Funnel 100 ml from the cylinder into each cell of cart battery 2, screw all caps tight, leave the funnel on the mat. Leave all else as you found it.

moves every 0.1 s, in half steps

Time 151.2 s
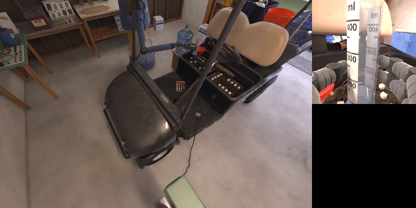C554 R642763695596501473473497404050t500460676i515533678m485533678e450777701

R436486441505510495500e443488481
R427488433500512498500e437482476
R420494428498514500500e431480475
R419496424500514500500e427476476
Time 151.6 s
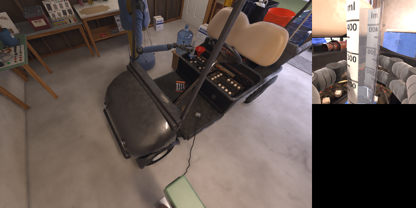C554 R626761680594500465465500406050t500460676i515533678m485533678e435773696

R417498421500514500500e427472476
R415500421498514500500e428472480
R418506419498514500500e432476485
R422512418500514500500e439478490
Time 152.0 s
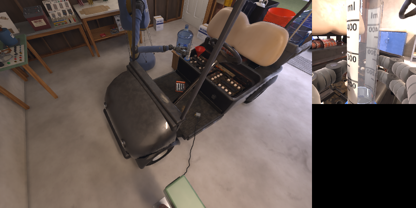C554 R607762662590500457457500410050t500460676i515533678m485533678e419766691

R425522421500516500500e447488498
R427532421498518500500e456498506
R432542420498518500500e463506513
R436548421500520500500e472512517
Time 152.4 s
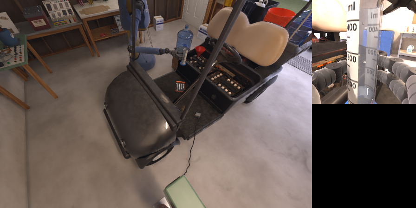C554 R591770644585500447447500415050t500460676i515533678m485533678e408764691

R438552421500520500500e478518520
R437554423500520500500e484520521
R437558425500520500500e488522522
R439560425498520500500e494524523
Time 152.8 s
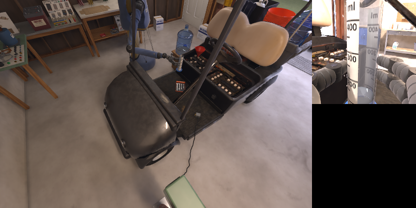C554 R577782626576500435435500424050t500460676i515533678m485533678e403767694

R440564428500518500500e499526524
R442568430500518500500e503528527
R443572434500516498500e507530526
R446574439500514498500e512530525
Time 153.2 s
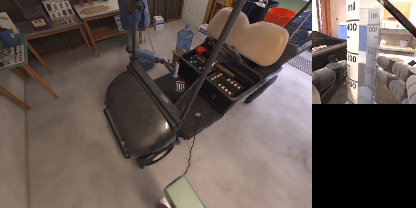C554 R564798609568499427427500432050t500460676i515533678m485533678e402772699

R446578441500514500500e518532526
R446580441500514500500e523532527
R448580441500514498500e532534526
R448580441500514498500e538534526
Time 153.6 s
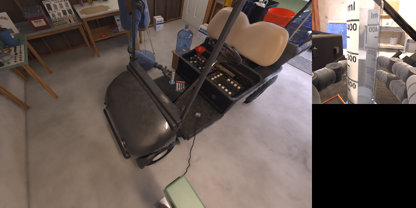C554 R552817595561499420420501439050t500460676i515533678m485533678e406778705

R448582443500514500500e544532525
R451580446500514500500e550530524
R463578458500510498500e556532525
R476576475502508500500e558530525
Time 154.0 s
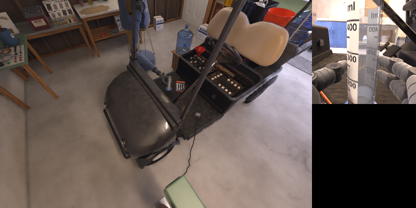C554 R541836583554498416416502446050t500460676i515533678m485533678e415784710

R490558490e553522520
R498540500e544516516
R500526502e533512510
R500516502500500500500
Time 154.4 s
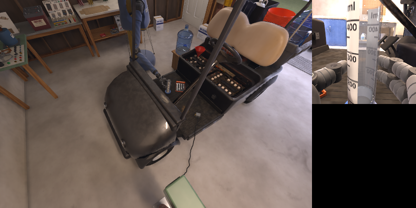C554 R540848582552499415415502448050t500460676i515533678m485533678e423788713

R500502500
R500496500
hold
hold
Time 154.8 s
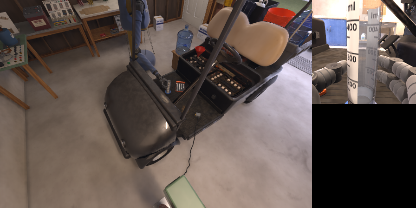C554 R540849582552499415415502448050t500460676i515533678m485533678e425788713

R497494504t500515497i500488498m500488498
Rt500501500i500499500m500499500
R497496506t500498500i500501500m500501500
R497494507t500497500i500502500m500502500
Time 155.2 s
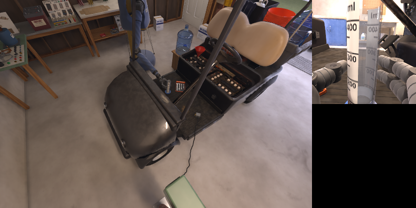C554 R540849582552499415415502448054t500458676i515534678m485535679e424789714

R488494522t500497500i500503500m500503500
R476492540t500493500i500511500m500511500
R464490560t500485500i500518499m500518499
R462480574500500500500t500478500i500524499m500524499e423500518
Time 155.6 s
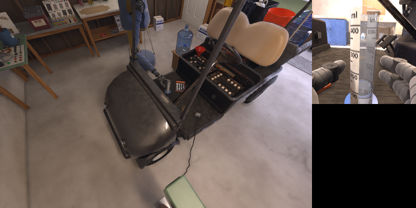C554 R535848590552499414414502448070t500451677i515544678m485544679e414789716

R479458579504498503500t500475500i500527499m500526499e415486506
R502432578509498506500t500473500i500525500m500527500e420474493
R523408570511496508500t500473500i500528500m500525500e435464479
R541394563513496509500t500475496i500528497m500527497e453460471
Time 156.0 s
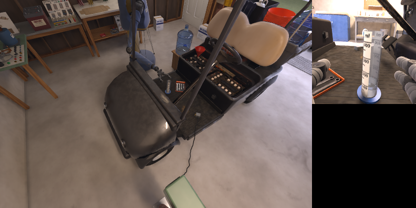C554 R534835607553507415415501447136t500418677i515576678m485577679e395784715

R548390560514496511500t500478491i500528491m500527491e468460467
R548390560514494511500t500480489i500521490m500522490e478462467
R550390560512494510500t500491494i500513492e488466465
R553392563514494511500t500496498e502472466
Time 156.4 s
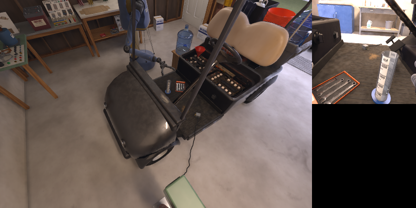C554 R545812621554520418417500445152t500394667i515605669m485605670e390775708

R558402568514496511500t500498498m500502498e517482473
R563414573515496509500e535492478
R571428579513494509500e550504483
R577436586512494510500t500499500e565514488
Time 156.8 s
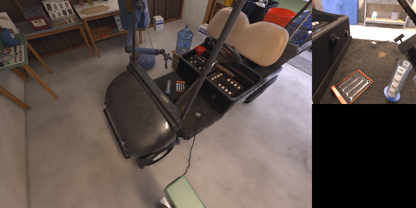C554 R559794637555533423418500442152t500392666i515607668m485606668e397774703

R579442588514496511500e581520493
R581444589515496509500e590520497
R581446589513496509500e596520500
R581444589512496510500e605518504
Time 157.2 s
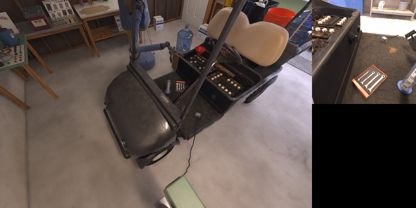C554 R577783656554544428420500440152t500391666i515607668m485606668e416776700

R582444591514494511500e610518509
R582446591514496511500e615520516
R584452591514496511500
R591460590515494509500
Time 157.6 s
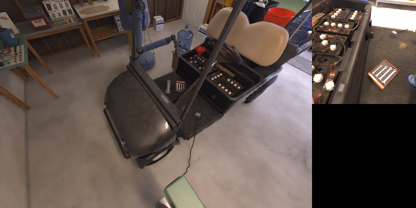C554 R595773675551556434421499438152t500391666i515607668m485607668e442774696

R595474589515494509500
R595486589514494511500
R598492586512496510500
R598498586512496510500
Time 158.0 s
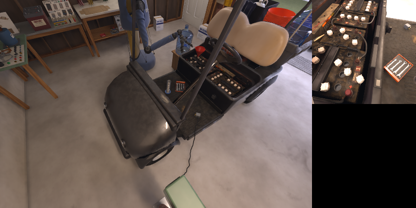C554 R616770695548566442423499436152t500391666i515607668m485607668e470776705

R596498583514494511500
R596500585514494511500
R596500583513496509500
R597500581513496509500
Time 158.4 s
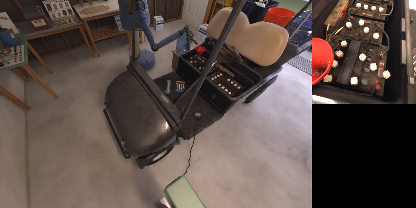C554 R638772713543575450425499434152t500391666i515607668m485607668e496777722

R597504581512496510500
R593508579513496509500
R581522564507496505500
R568536550502498500500
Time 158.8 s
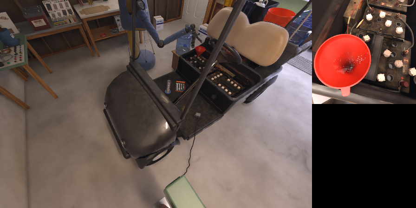C554 R659775730538582458427499432152t500391666i515607668m485607668e518773740

R549534532
R531524520
R513512509
R502502502
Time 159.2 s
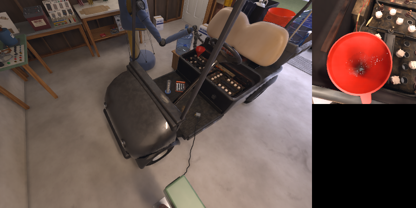C554 R668782735539582458427500432152t500391666i515607668m485607668e523772746

hold
hold
hold
hold
